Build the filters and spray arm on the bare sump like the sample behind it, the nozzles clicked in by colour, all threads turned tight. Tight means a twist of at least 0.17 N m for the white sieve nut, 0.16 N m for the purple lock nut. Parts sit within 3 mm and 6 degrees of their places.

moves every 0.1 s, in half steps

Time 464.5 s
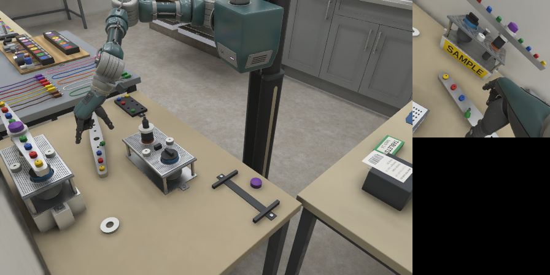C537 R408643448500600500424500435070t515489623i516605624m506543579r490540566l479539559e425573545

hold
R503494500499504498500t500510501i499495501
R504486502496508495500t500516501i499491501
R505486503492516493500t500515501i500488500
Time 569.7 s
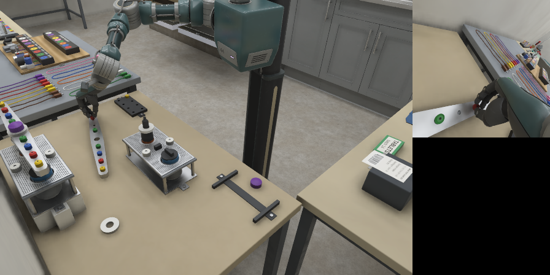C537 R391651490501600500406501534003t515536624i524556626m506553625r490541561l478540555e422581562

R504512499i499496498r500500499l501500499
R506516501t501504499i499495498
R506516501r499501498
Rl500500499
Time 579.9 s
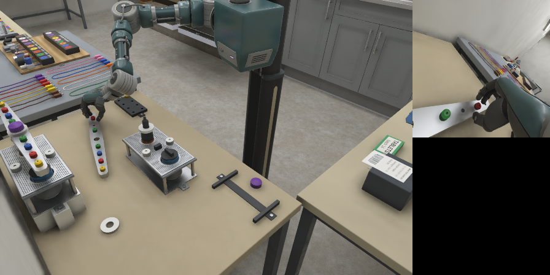C537 R392653489474596511410472533024t515527624i524567625m506566625r490540566l479539559e423583552

hold
hold
R502500499
hold
R502500499
hold
Rt500501500
Rt501501501
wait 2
Rt500503500i500498500m500498500
Rt500506499i500492500m500496500
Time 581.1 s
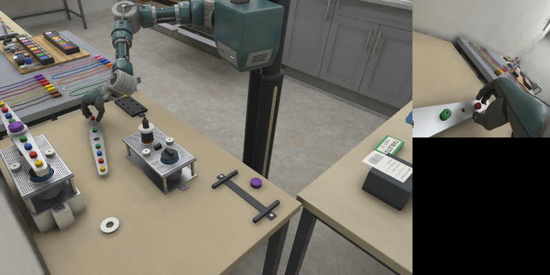C537 R392653489474596511410472533023t515528625i524566625m506566625r490540566l479539559e423583552

Ri500496500
Rt500505500i500495500m500496500
Rt501499500i499500500m500496500
Rm500496500
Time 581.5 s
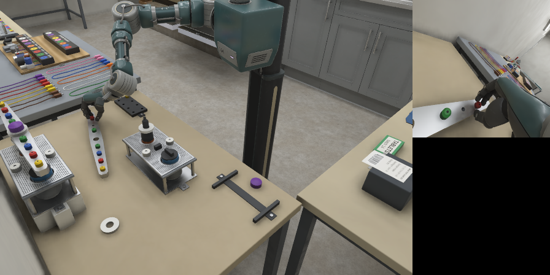C537 R392653489474596511410472533015t514532625i524562626m506561625r490540566l479539559e423583552

Rt501503499i499497499m500500499
Rt501509498i500495499m500499499r500500498l500500498
Rt501513497i500494498m500498498r500500497
Rt502511497l501500497
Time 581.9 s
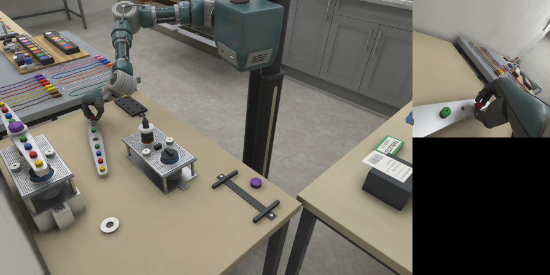C537 R392654489474596511410472533009t514535623i524560625m506559624r490540564l479539558e423583552

Rt501506498i499495498m500497499r500500497
Rr500500497l501501498
Ri499494499r500500497l500500498
Rt501506498r500500497l500500498
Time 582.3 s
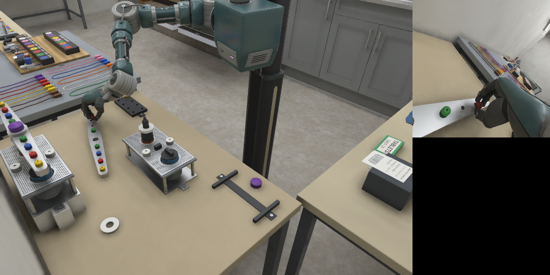C537 R392654489474596511410472533008t514536623i524560625m506558624r490540561l479540555e423583552

hold
Rt502508498r500501497l500501498
Rm500497499l500501498
R502500499499500498500i498494498
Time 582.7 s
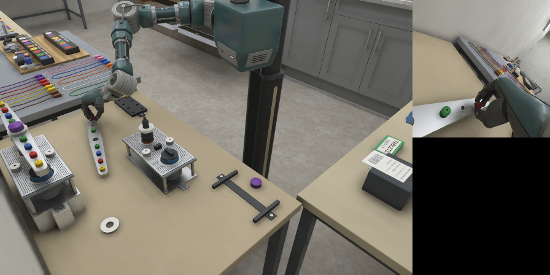C537 R392653489474596511410472533008t515536623i524560626m506558624r491541558l479541553e423583552

R500498500498500494500r499501498l500501498
R501494502496500488500e497492512
R498492501493500485500
R497492502492500481500t501509498i499493498r500502499
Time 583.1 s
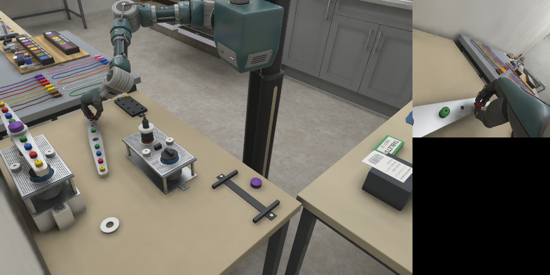C537 R392653489481598508408480534008t515536623i523560626m507558624r490541556l478542551e423582554

R494492502492500481500
R496494501492500481500
R496494501492500481500
R496494501492500481500
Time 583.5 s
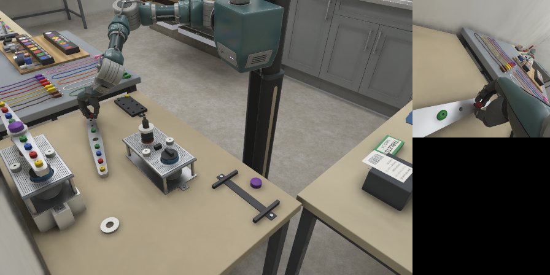C537 R391652489496600502406495534008t515536624i524560626m507558624r490543556l478542551e423581559

hold
R503498500498500497500
hold
hold
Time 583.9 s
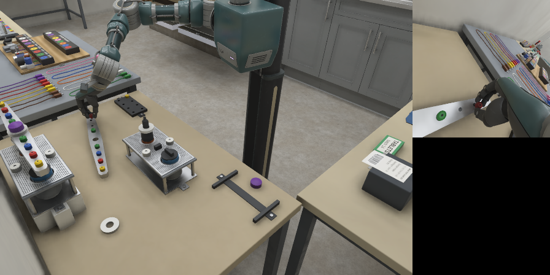C537 R391652489501600500406501534008t515536624i524560626m507558624r490543556l478542551e423581561

R496502501492500493500
R490504500486500488500t501506498i499495498m500498500
R491504502487500490500t501505498
R499502498
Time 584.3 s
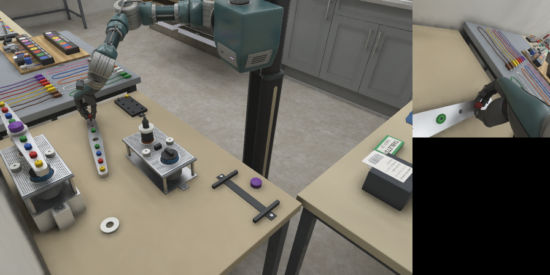C537 R389652489506600493406508534008t515536624i524560625m507558625r490543556l478542551e422583564

R503504498t501504499m500499500r500500501l500500501
R503504498
Ri499496499
Rr500500501l501500501
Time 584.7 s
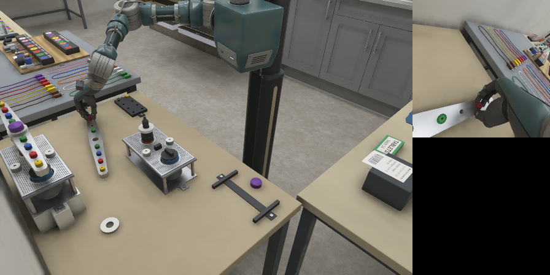C537 R389653489507599493406509534009t515535624i524559625m507558625r490543557l478542552e422583564

Rr500499501
Rt501504499l501499501
hold
R503496500r500500501
R503494500
